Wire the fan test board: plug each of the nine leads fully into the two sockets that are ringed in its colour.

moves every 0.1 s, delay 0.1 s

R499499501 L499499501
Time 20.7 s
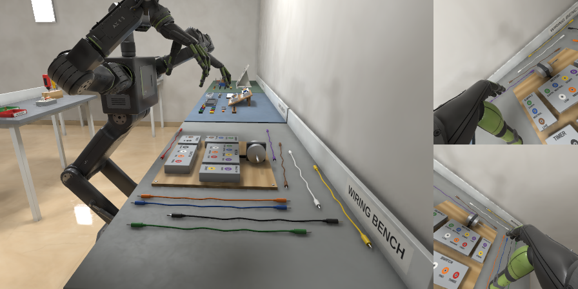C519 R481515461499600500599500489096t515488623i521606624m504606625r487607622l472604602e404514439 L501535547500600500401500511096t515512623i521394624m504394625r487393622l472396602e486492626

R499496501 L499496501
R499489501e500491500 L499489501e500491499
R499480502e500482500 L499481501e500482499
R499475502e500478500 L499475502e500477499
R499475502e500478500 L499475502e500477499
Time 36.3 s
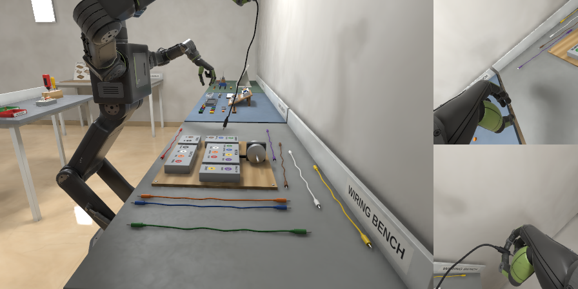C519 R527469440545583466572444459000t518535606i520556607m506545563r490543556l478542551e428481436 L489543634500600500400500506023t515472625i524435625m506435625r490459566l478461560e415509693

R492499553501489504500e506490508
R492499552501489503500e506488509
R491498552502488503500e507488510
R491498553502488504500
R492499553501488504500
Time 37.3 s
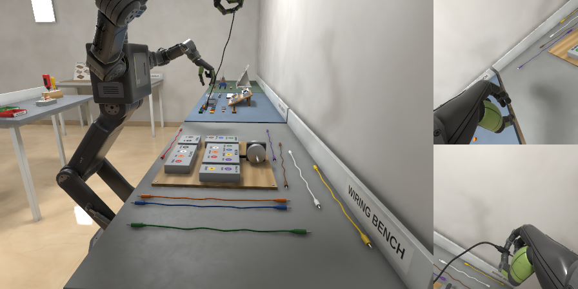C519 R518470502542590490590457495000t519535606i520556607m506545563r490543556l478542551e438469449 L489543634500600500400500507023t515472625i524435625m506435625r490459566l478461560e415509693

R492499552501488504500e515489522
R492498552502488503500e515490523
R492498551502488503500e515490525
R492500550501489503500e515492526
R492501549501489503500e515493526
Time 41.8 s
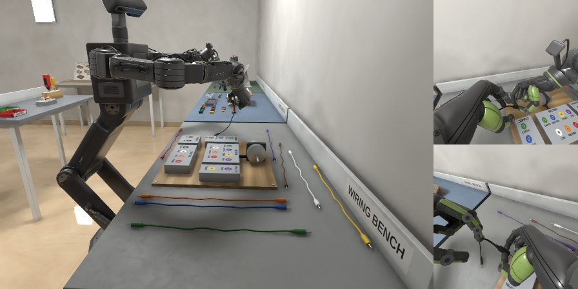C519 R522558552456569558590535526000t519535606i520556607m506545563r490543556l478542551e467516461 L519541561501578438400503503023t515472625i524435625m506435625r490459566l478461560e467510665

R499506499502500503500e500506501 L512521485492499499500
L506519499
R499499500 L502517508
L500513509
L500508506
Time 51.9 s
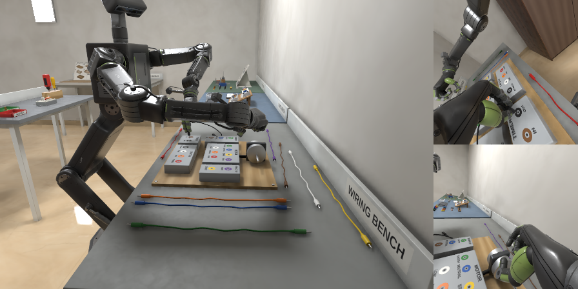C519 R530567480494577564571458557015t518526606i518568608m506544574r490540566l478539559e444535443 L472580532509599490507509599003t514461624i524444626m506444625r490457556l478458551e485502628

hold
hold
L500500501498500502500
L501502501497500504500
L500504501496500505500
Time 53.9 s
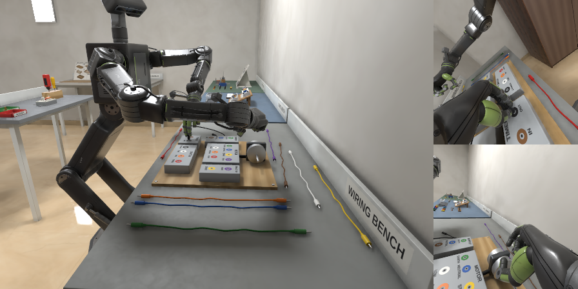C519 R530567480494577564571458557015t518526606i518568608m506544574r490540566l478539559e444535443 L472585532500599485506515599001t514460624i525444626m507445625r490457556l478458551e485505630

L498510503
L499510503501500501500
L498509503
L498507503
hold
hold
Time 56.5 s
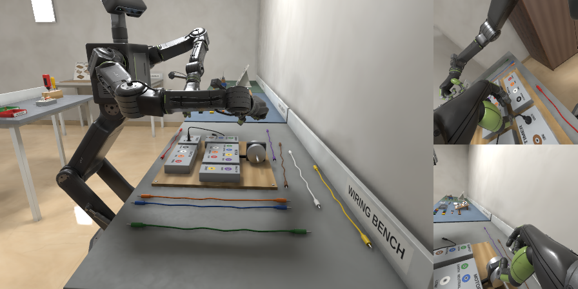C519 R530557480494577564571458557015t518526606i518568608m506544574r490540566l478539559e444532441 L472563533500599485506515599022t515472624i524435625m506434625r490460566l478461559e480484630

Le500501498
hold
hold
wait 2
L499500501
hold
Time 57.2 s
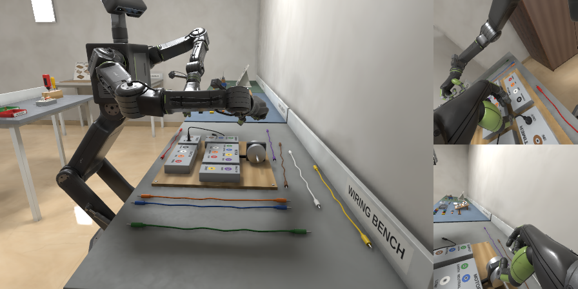C519 R530557480494577564571458557015t518526606i518568608m506544574r490540566l478539559e444532441 L473563533500599484506516599022t515472624i524435625m506434625r490460566l478461559e480484630

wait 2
Lt500501501i500498501m500501500
Lt500510502i499488503m499507496
Lt499524502i497474502m499519477
Lt500534499i494467498m499520461
Lt500531497i495472496m502513461
Li494484496m501504475
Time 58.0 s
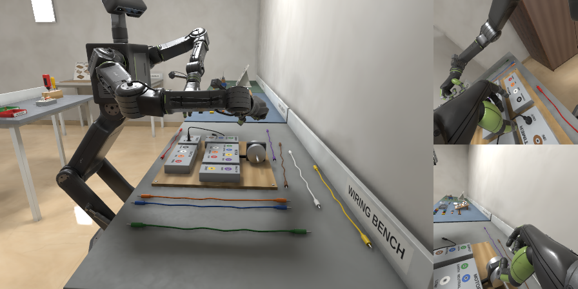C519 R530557480494577564571458557015t518526606i518568608m506544574r490540566l478539559e444532441 L473563532500599484506516599047t514493627i521410628m505453602r490460566l478461559e480484630

hold
Lm500500494
hold
Rt500500501i499501502m500500501
Rt500494509i499509511m499500512
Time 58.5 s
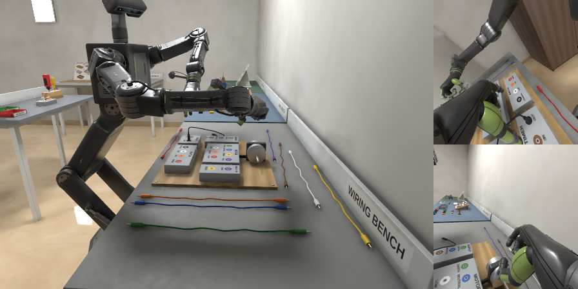C519 R530557480494577564571458557015t518526606i518568608m506544574r490540566l478539559e444532441 L473563532500599484506516599072t515512623i515394624m506457575r490460566l478461559e480484630

Rt501481517i501523517m498514535
Rt501469516i503532514m499537547
Rt499470508i505524506m501558537
Rt497480501i506511500m502543518
Rt497491498i504505498m501527502
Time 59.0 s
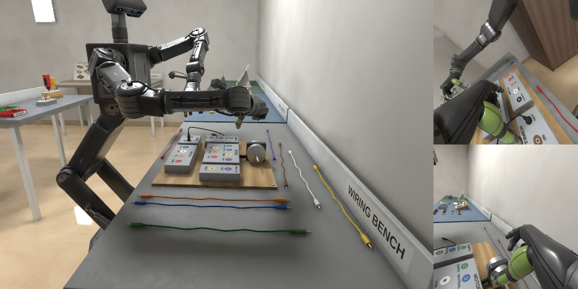C519 R530557480494577564571458557077t518497625i519601626m505577623r490540566l478539559e444532441 L473563532500599484506516599072t515512623i515394624m506457575r490460566l478461559e480484630

Rt498497499m500512499
Rm500507499
hold
R499499502t500514501i501491500m500488500 L500499502500499500500t500484502i500512502
R498498505500500501500t500516501m500488500 L503500504500496500500t500483500
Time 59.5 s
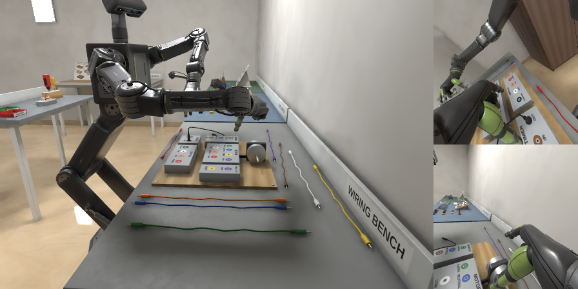C519 R530557480494577564571458557096t515488623i523602626m506606625r490540566l478539559e444532441 L473563532500599484506516599072t515512623i515394624m506457575r490460566l478461559e480484630

R496498509500501502500t500514501i501491500m500489500 L508500508501492500500t500486498i500513501
R495497513500503503500t500512500i500492499m500488500 L513501512502487500500t500492493i500511492
R494497515500503503500t500513500i500490500m500488500e493496494 L517501515502483500500t501489486i500511488
R494496517500503503500t500513500i500490500m500488500 L519501516502482500500t501490485i501511483
R494496517500504504500t500511500i500489500m500488500 L520501517502482500500t501489489i501510489
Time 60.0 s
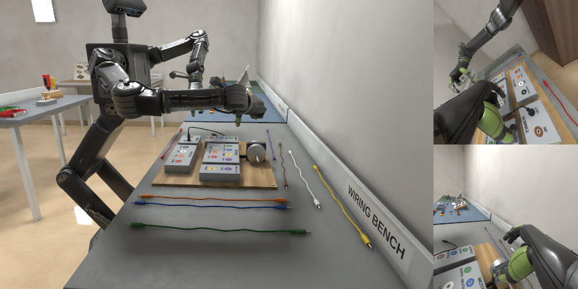C519 R529556485493577564574461555061t515510625i524587626m506586626r490540566l478539559e441531440 L479564537503599487487513598039t515490618i515416619m506457575r490460566l478461559e479487636

R493497517500504504500t500509500i500489500m500488500 L519501517503481500500t501489495i501510494
R493498517500503504500t500509500i500487500m500488500 L518501518503481500500t501491498i501510498e498506510
R494497517500503504500t500502500i500494500m500496500 L517502519502481500500t501492499i501505499e498505509
R494497517500504504500t500504499i500496499m500497499 L517502520502482500500i501505500
R494497517500504504500t500503500i500496500m500496500 L516502521503482500500t499505500i500501500m500500499
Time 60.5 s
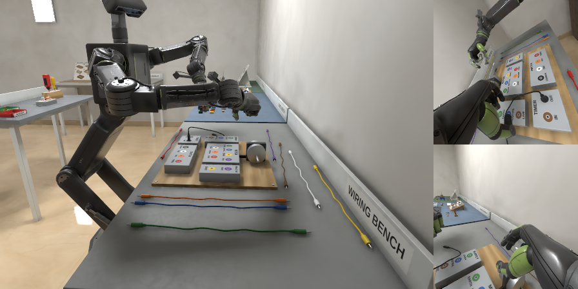C519 R526555494491576564580467550030t515524625i524570626m506570626r490540566l478539559e438529437 L490565547506600493454509588016t517475606i517431607m506457575r490460566l478461559e478492643

R494497517500503504500t500504500 L515503521503481500500t500502499i501505499m500500498r500500498l501500499
R494496517501503503500t500501500i500499500m500499500 L514503521502481500500t500499500i500502500m500500499r501500500l501500500
R494497517500503504500t500507499i499496499m500496499r500500499 L513505521502482500500t501497500m500500501r500500501
R493498518500503504500t500501500i500499500m500499500r500500501 L512506522503482500500t500496501m500500501r500500501l500500501e499501502
R494497518500504504500 L511506523503481501500t500498499i500503499r500500499l500499500
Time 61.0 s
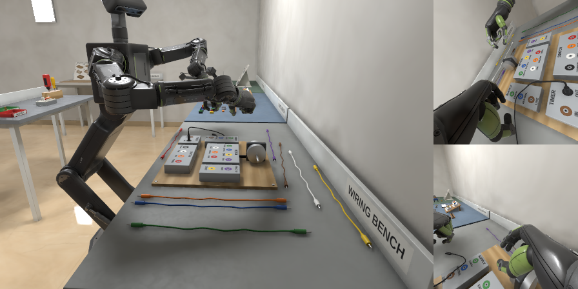C519 R523554503490575565586473544023t515528624i524566625m506566625r490540566l478539559e436528436 L498568558506600499426505567013t517474606i518435607m506457573r490460566l479461559e477495648

R494497517500504504500r500500501 L510507523503481500500t500498500i500500501r500500499l500500501
R494496517500503504500 L508509524503481500500t500498499i500503499m500500499l500500499
R494497517500503503500 L505510524503482500500t500500501i500499501m500500501l500501500
R494497517500504503500 L504511523503482500500i500499500r500500501
R493497517500504504500 L502514522502481500500m500500501l500500501e503506496
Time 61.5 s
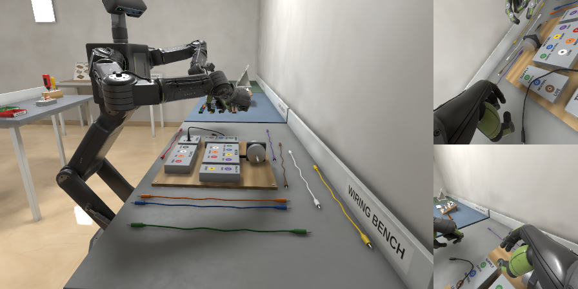C519 R520553512489574566590480538022t515528624i524565626m506565625r490540566l478539559e437526436 L504572571504600507407501537009t517471606i518436607m506457574r490460566l479461559e477497649

R493497517500503504500 L499515521502481500500e503507496
R494497517500503504500 L497516519503482500500
R494497517500503504500e506493502 L494519518503482501500
R494496517500504504500 L493518516503481500500
R494498517500504504500 L491520514503481500500
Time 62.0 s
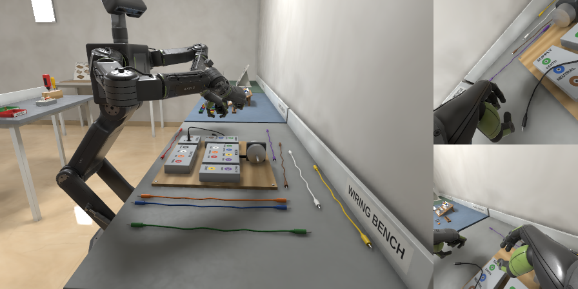C519 R517552521487573567594487532022t515528624i524565626m506565625r490540566l478539559e438523436 L503581582500599512400500503011t517471607i518435608m506457575r490460566l478461560e478502647

R493498518500503504500 L489521512503482501500
R493497517500503504500 L489520510502484501500
R494497516500503503500 L491520508502487500500
R495497513500503503500 L494518505501490500500e504511490
R496497510e505496503 L496513503e503506493
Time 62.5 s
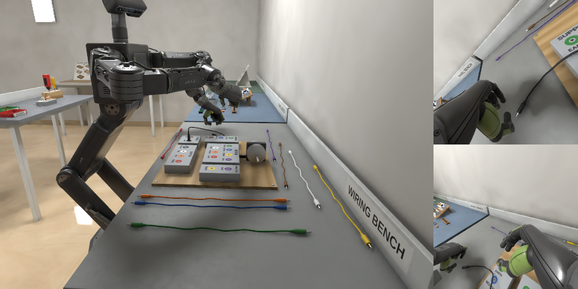C519 R514551530486572568596494526022t515528624i524565626m506565625r490540566l478539559e442520437 L498593588495599516404500471011t517471607i518434608m506457575r490460567l478461560e481512642

R497499506500501501500 L498507501e500506497
R499498503 L499502501500500500500
hold
hold
L499498500
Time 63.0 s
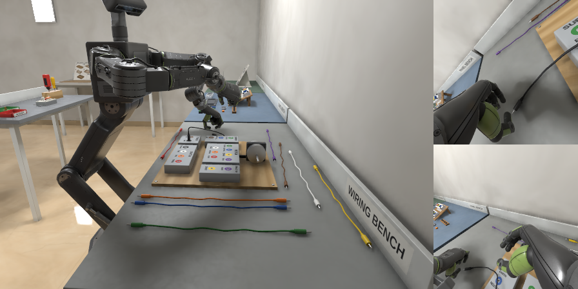C519 R513551533486572568597496524022t515528624i524565626m506565625r490540566l478539559e443518438 L497597588494598516406500467011t517471607i518434608m506457575r490460567l478461560e482515640

hold
hold
L500498500
hold
hold
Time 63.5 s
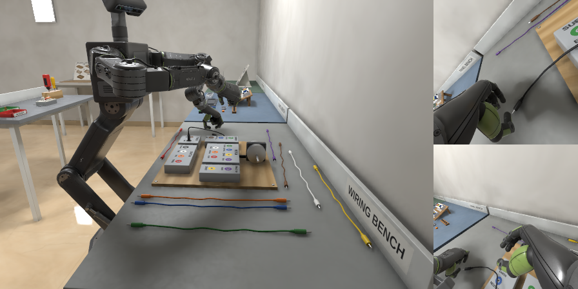C519 R513551533486572568597496524022t515528624i524565626m506565625r490540566l478539559e443518438 L497597588494598516406500467011t517471607i518434608m506457575r490460567l478461560e482515640

L499499500
hold
L499499501500499499500
L499499502499498499500
L499499502497496499500
L499499503495493498500
L498500504494490496500
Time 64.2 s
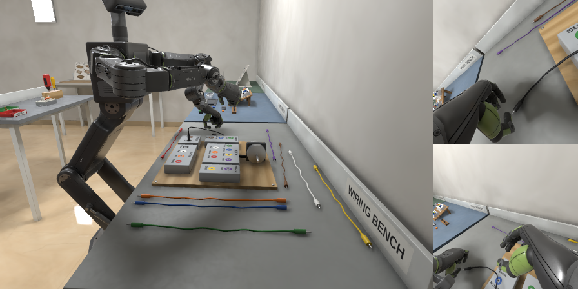C519 R513551532486572568597496524022t515528624i524565626m506565625r490540566l478539559e443518438 L497597588495599513407500463011t517471607i518434608m506457575r490460567l478461560e481515641

L498500504493489496500
L498500504493489496500
L498500504494491497500
L498500503496494498500
hold
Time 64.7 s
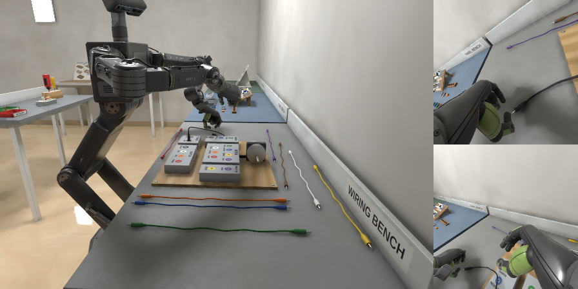C519 R513551533486572568597496524022t515528624i524565626m506565625r490540566l478539559e443518438 L497597590500600501416501446011t517471607i518434608m506457575r490460567l478461560e479519645

hold
hold
R500497501500501500500 L499496500
R502495501499502500500 L499492500
R505493501497504500500 L499487501500502500500e500490502
R507492501496506500500 L499485501500504500500e499488505
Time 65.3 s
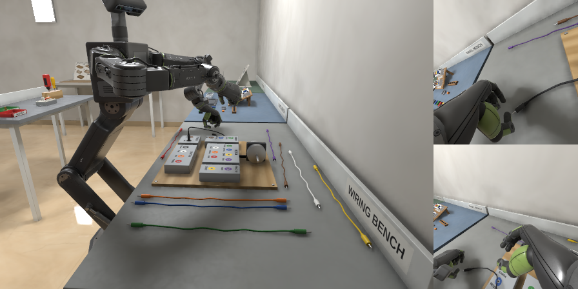C519 R514550532487572568597496523022t515528624i524565626m506565625r490540566l478539559e443518438 L497596590501600500416501445011t517471607i518434608m506457575r490460567l478461560e479518646

R509490501496507499500 L499488500500508500500e498489507
R509489502496507499500 L500491499500513500500e497488509
R509489502496507499500 L500495500500516500500
R509488501496507499500 L500496499500518500500
R510489501496507500500 L500497499500519500500
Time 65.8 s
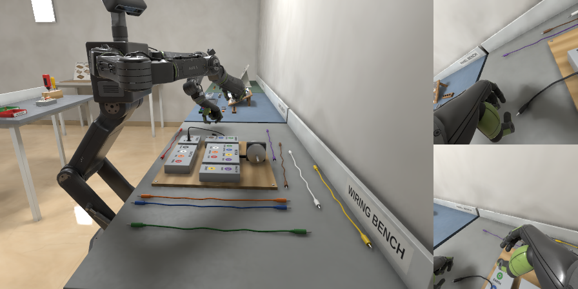C519 R519546533496577564599496511022t515528624i524565626m506565625r490540566l478539559e447514440 L497590589500600500408501462011t517471607i518434608m506457575r490460567l478461560e478512650

R510489501496507500500 L500498499500519500500
R509489502495507499500 L501499499500518500500
R509489501495507499500 L501498498500519500500e493490511
R509490501496507499500 L500498498500519500500
R508491501497507500500 L500498498499518500500
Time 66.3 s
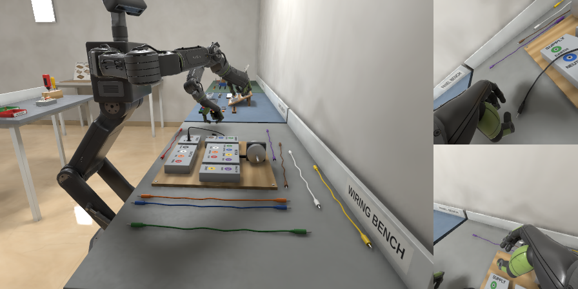C519 R526540533504582557600496498022t515528624i524565626m506565625r490540566l478539559e452510444 L498590588500600501400500497011t517471607i518434608m506457575r490460567l478461560e474508657

R506493501497505500500 L500499498499518500500
R503494501498503499500 L501499498500519499500
R501496501 L501499498500519499500e490501513
L500499498500519500500
L500499498500518500500
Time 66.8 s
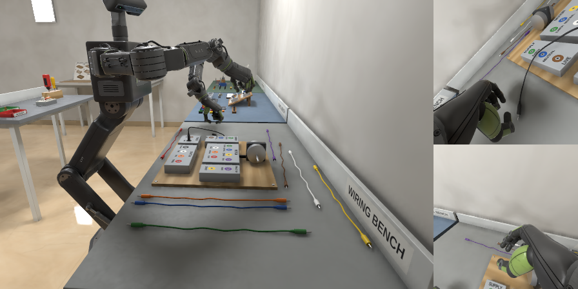C519 R529538533509584553599495490022t515528624i524565626m506565625r490540566l478539559e455507447 L499590587501600500405501532011t517471607i518434608m506457575r490460567l478461560e469506663

L501499498500518500500e493500508
L501499498500518500500
L500499498500519500500e494500507
L501499499500519500500e495501505
L500500498500519500500e498498502
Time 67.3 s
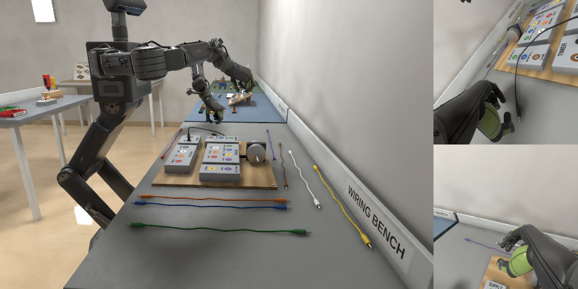C519 R529538533509584553599495490022t515528624i524565626m506565625r490540566l478539559e455508447 L499590586500600500422500563011t517471607i518434608m506457575r490460567l478461560e465506667

L500500498500519500500e500496500
L500500498500519500500e502497497
L501500498500519500500e503494497
L501500498500519499500e504496495
L500500498500519499500e504502495
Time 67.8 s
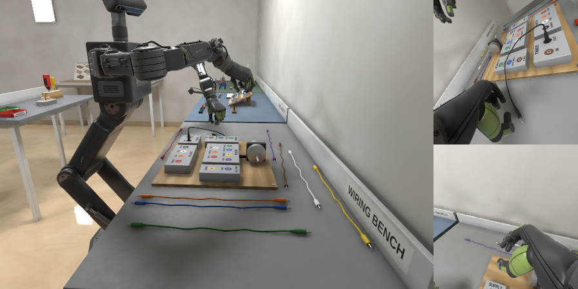C519 R529537533509584553599495490022t515528624i524565626m506565625r490540566l478539559e455508447 L500590585500600500446500584011t517471607i518434608m506457575r490460567l478461560e465504667

L500500498500519500500e503509497
L500500498500519500500
L499500498500519500500
L499500497500519500500
L500500497500519500500
